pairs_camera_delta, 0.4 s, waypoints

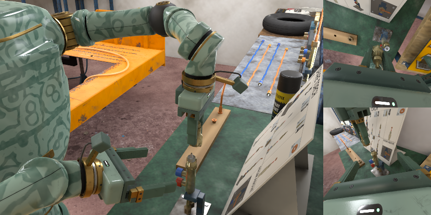R -14 123 597, 85 0 53, 48 41 -77, 110. L 76 63 677, 0 88 48, -41 43 -80, 29. Base. Camera 602, -1 -88 -48

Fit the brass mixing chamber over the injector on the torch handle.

R: position x=+0 y=-1 z=+1 rotation rx=+0.1 ry=+0.1 rz=+0.1 | L: position x=-9 y=+10 z=-31 rotation rx=-0.3 ry=+1.3 rz=+0.6 grip=-4 | base forward=+0 left=+0 turn_left=+0.0
